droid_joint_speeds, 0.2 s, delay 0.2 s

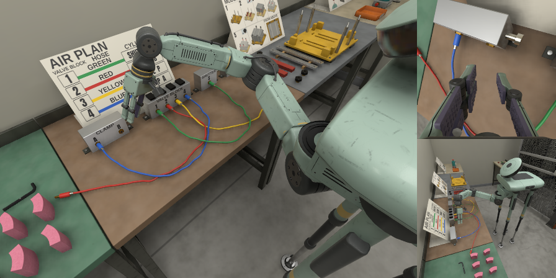R joints 33 98 -69 91 105 -85 43, 766 212 117, 12 42 -90, 34 -87 -36, 30. Torso joints 586. Base. Camera 167 397 608, 51 -44 -74, -68 -74 -2

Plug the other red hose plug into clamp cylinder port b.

[-0.46, 0.15, -0.13, -0.11, -0.14, 0.12, -0.33, 0.75, -0.006, 0.000, 0.000, 0.00]
